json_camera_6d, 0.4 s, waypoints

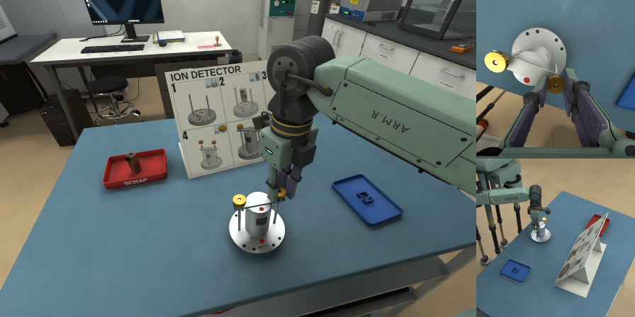R 84 64 472, 0 76 65, 82 -37 44, 23. Base. Head -9 40. Camera 489, 0 -77 -64
{"arm": {"position": [0.084, 0.064, 0.472], "rotation": [-0.574, -0.529, 0.625, 0.819, -0.372, 0.438], "gripper": 0.023}, "base": [0.000, 0.000, 0.000], "head": [-0.151, 0.699]}

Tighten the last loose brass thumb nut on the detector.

{"arm": {"position": [0.084, 0.063, 0.473], "rotation": [0.242, -0.626, 0.741, 0.970, 0.154, -0.187], "gripper": 0.018}, "base": [0.000, 0.000, 0.000], "head": [-0.149, 0.699]}
